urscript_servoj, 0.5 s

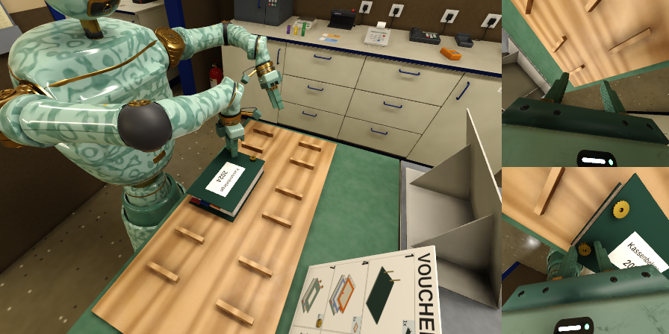R joints 106 -8 -104 87 125 -91 69, 393 108 79, 0 -1 -100, 78 -63 1, 33. L joints 63 83 -51 129 96 -78 -70, 469 334 152, 52 -17 -84, -53 71 -47, 59. Torso joints 301. Base. Camera 702 -408 609, -29 63 -72, 90 43 2
servoj([1.8540, -0.1340, -1.8084, 1.5229, 2.1868, -1.5899, 1.2031]) # right
rq_move(179) # right
servoj([1.1045, 1.4431, -0.8882, 2.2457, 1.6728, -1.3692, -1.2161]) # left
rq_move(117) # left
set_torso([0.301])
set_base([0.000, 0.000, 0.0000])

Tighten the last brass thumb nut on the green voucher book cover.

servoj([1.6950, -0.1094, -1.6463, 1.5186, 2.1187, -1.8164, 0.1985]) # right
set_base([0.000, 0.000, 0.0002])
